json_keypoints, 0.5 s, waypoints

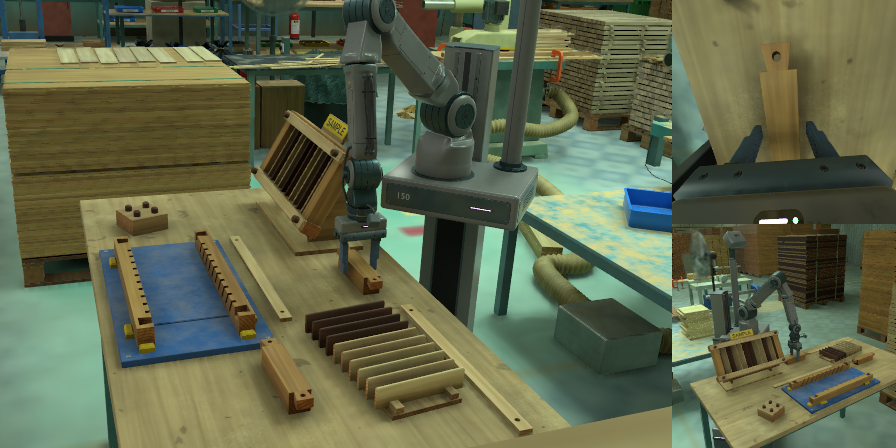R 418 -87 37, -1 1 -100, 69 -72 -1, 62. Base. Camera 1965 477 754, -87 -35 -35, -39 92 4
{"arm": {"points": [418.4, -87.4, 156.6, 389.3, -57.1, 36.9, 445.9, -116.3, 36.2]}, "base": [0.0, 0.0, 0.000]}

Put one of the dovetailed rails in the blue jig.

{"arm": {"points": [417.9, -87.4, 154.3, 402.8, -71.6, 34.4, 431.7, -101.9, 34.1]}}
